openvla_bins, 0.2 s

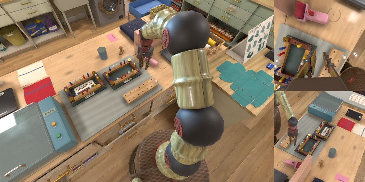R 52 -180 934, -1 50 87, 87 43 -23, 26. Camera 841, 0 -51 -86

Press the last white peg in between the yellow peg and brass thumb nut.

153 150 116 128 111 97 50
